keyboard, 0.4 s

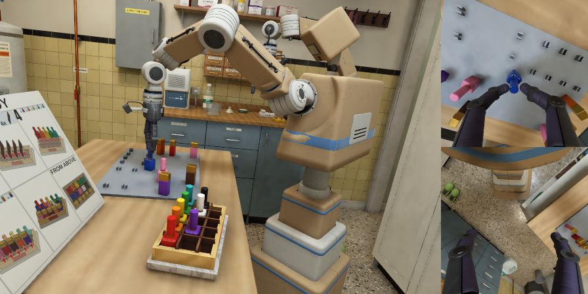R 190 83 1222, 0 100 0, -68 0 -73, 126, tips 0 -74 146, 0 74 147. L -199 278 891, -1 100 0, -46 0 89, 18, tips 0 18 146, 0 -17 147. Base. Camera 1223, 3 27 96, 99 -10 0

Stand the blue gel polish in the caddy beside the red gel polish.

L> r5 x18 thumb 0 -6 -2 index 0 9 -4
